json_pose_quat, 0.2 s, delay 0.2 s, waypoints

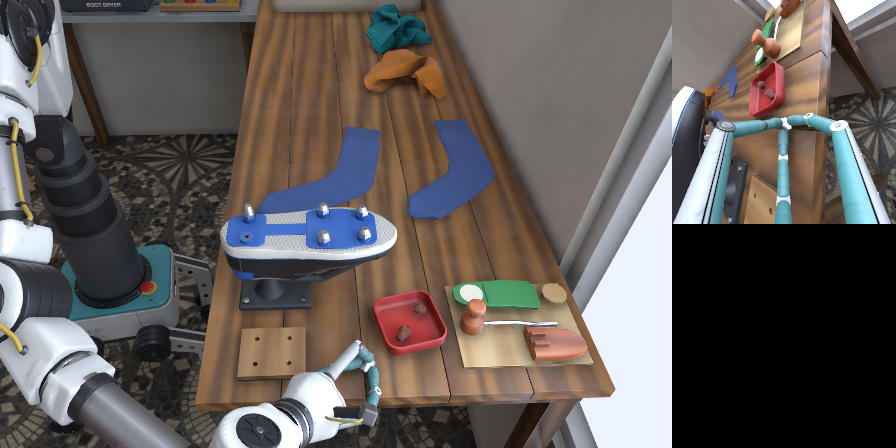R 521 -614 15, 60 58 -54, -39 -38 -84, 10, tips 0 -9 198, 11 5 199, -11 5 199. Base. Camera 384 -1011 710, 16 70 -70, 98 -21 1
{"arm": {"position": [0.521, -0.614, 0.015], "rotation": [0.440, -0.809, 0.342, -0.186], "gripper": 0.010, "thumb": [0.000, -0.009, 0.198], "index": [0.011, 0.005, 0.199], "middle": [-0.011, 0.005, 0.199]}, "base": [0.000, 0.000, 0.000]}

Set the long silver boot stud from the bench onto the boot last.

{"arm": {"position": [0.512, -0.609, 0.040], "rotation": [0.454, -0.706, 0.538, -0.074], "gripper": 0.000, "thumb": [0.000, -0.002, 0.196], "index": [-0.006, 0.000, 0.193], "middle": [0.005, 0.000, 0.193]}}
